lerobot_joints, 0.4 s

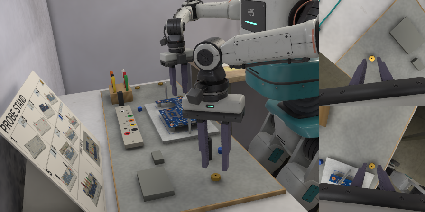R joints 91 56 -97 125 87 -84 -40, 362 -214 45, 0 0 -100, -94 -34 0, 36. L joints 118 77 -125 115 -88 81 96, 381 381 58, 0 0 -100, 87 -50 0, 36. Torso joints 311. Base. Camera 550 1031 461, -7 -93 -35, -99 11 -9
{"right_j1.pos": 90.9, "right_j2.pos": 56.1, "right_j3.pos": -97.5, "right_j4.pos": 125.5, "right_j5.pos": 86.5, "right_j6.pos": -84.1, "right_j7.pos": -40.1, "right_grip.pos": 28, "left_j1.pos": 117.8, "left_j2.pos": 77.1, "left_j3.pos": -124.6, "left_j4.pos": 115.4, "left_j5.pos": -87.8, "left_j6.pos": 81.0, "left_j7.pos": 96.4, "left_grip.pos": 28, "t1.pos": 310.7, "forward.pos": 0.0, "left.pos": 0.0, "turn_left.pos": 0.0}

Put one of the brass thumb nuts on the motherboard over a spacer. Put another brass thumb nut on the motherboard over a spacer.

{"right_j1.pos": 90.9, "right_j2.pos": 56.1, "right_j3.pos": -97.5, "right_j4.pos": 125.5, "right_j5.pos": 86.5, "right_j6.pos": -84.2, "right_j7.pos": -40.1, "right_grip.pos": 28, "left_j1.pos": 116.1, "left_j2.pos": 76.9, "left_j3.pos": -125.2, "left_j4.pos": 115.4, "left_j5.pos": -89.2, "left_j6.pos": 79.0, "left_j7.pos": 96.6, "left_grip.pos": 28, "t1.pos": 310.8, "forward.pos": -0.1, "left.pos": 0.0, "turn_left.pos": 0.0}
